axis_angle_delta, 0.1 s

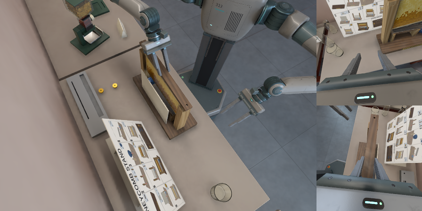R 542 -188 352, 32 43 -84, 80 -60 0, 38. L 599 194 238, 54 -44 -72, -67 -74 -4, 66. Base. Camera 1086 12 1178, -39 -16 -91, -40 91 1

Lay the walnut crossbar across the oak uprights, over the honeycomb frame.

right position: 0.2 -0.1 0.0; rotation: 0.78 -0.53 -0.34 0.2; gripper: 3.3
left position: 0.0 0.0 0.0; rotation: 0.96 -0.24 0.14 0.1
base: 0.0 0.0 0.0
